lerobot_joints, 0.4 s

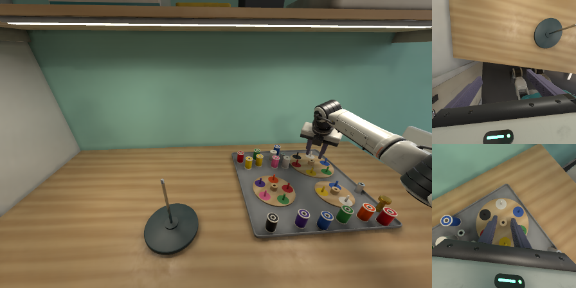R joints 74 59 -61 55 -128 80 52, 581 -653 70, 25 -40 -88, -85 -53 0, 39. L joints 145 53 -112 104 -53 105 -131, 370 269 297, 0 0 -100, 0 -100 0, 128. Torso joints 278. Base. Head -20 30. Camera 155 -31 472, 81 -29 -50, -34 -94 0
{"right_j1.pos": 74.2, "right_j2.pos": 58.5, "right_j3.pos": -61.1, "right_j4.pos": 55.0, "right_j5.pos": -127.6, "right_j6.pos": 80.0, "right_j7.pos": 52.1, "right_grip.pos": 30, "left_j1.pos": 145.4, "left_j2.pos": 52.6, "left_j3.pos": -112.2, "left_j4.pos": 103.6, "left_j5.pos": -53.2, "left_j6.pos": 105.2, "left_j7.pos": -130.6, "left_grip.pos": 100, "t1.pos": 277.8, "forward.pos": 0.0, "left.pos": 0.0, "turn_left.pos": 0.0, "pan.pos": -19.8, "tilt.pos": 30.0}

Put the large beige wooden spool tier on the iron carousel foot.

{"right_j1.pos": 73.9, "right_j2.pos": 58.2, "right_j3.pos": -61.2, "right_j4.pos": 54.4, "right_j5.pos": -127.8, "right_j6.pos": 79.8, "right_j7.pos": 52.6, "right_grip.pos": 30, "left_j1.pos": 145.4, "left_j2.pos": 52.6, "left_j3.pos": -112.2, "left_j4.pos": 103.5, "left_j5.pos": -53.2, "left_j6.pos": 105.2, "left_j7.pos": -130.6, "left_grip.pos": 100, "t1.pos": 277.8, "forward.pos": 0.0, "left.pos": 0.0, "turn_left.pos": 0.0, "pan.pos": -19.7, "tilt.pos": 30.1}
